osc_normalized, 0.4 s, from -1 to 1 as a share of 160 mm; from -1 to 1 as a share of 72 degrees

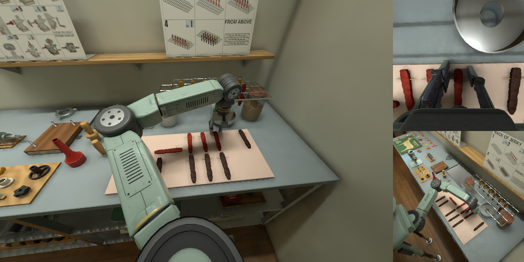R 709 -159 38, 21 3 -98, -4 -100 -4, 38. Base. Head -6 43. Camera 239 -9 476, 73 -8 -68, -11 -99 0

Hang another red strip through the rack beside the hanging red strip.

[0.002, 0.002, -0.019, 0.000, 0.000, 0.000, 0.82, 0.000, 0.000, 0.000, 0.000, 0.000]
